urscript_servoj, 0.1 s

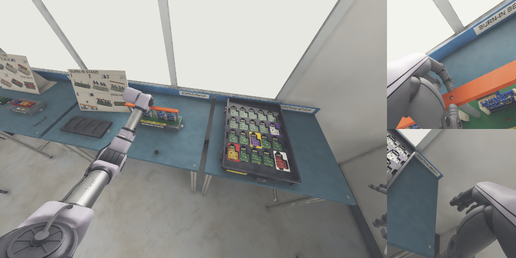R joints 24 34 110 24 -77 0, 593 -448 250, 30 -21 -93, 95 12 28, 96, tips 15 -12 123, 26 105 124, 5 106 125, -16 106 122, -40 102 103. L joints 34 37 70 19 -69 19, 600 614 138, 4 2 -100, -85 -52 -5, 10, tips 15 -28 108, 22 -60 110, 5 -45 63, -12 -43 55, -28 -40 51. Torso joints 489. Base. Camera 222 39 744, 51 32 -80, 53 -85 0
servoj([0.4124, 0.5964, 1.9138, 0.4235, -1.3365, -0.0013]) # right
rq_move(0) # right
set_thumb([0.015, -0.012, 0.123]) # right
set_index([0.026, 0.105, 0.124]) # right
set_middle([0.005, 0.106, 0.125]) # right
set_ring([-0.016, 0.106, 0.122]) # right
set_little([-0.040, 0.102, 0.103]) # right
servoj([0.5946, 0.6389, 1.2131, 0.3254, -1.2074, 0.3371]) # left
rq_move(228) # left
set_thumb([0.015, -0.028, 0.108]) # left
set_index([0.022, -0.060, 0.110]) # left
set_middle([0.005, -0.045, 0.063]) # left
set_ring([-0.012, -0.043, 0.055]) # left
set_little([-0.028, -0.040, 0.051]) # left
set_torso([0.489])
set_base([0.000, 0.000, 0.0000])

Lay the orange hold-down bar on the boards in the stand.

servoj([0.4126, 0.5951, 1.9139, 0.4225, -1.3368, -0.0015]) # right
servoj([0.5867, 0.6359, 1.2050, 0.3185, -1.1891, 0.3373]) # left
rq_move(255) # left
set_thumb([0.018, -0.043, 0.101]) # left
set_index([0.021, -0.044, 0.100]) # left
set_ring([-0.012, -0.042, 0.056]) # left
set_little([-0.027, -0.040, 0.051]) # left
set_base([0.000, 0.000, 0.0001])
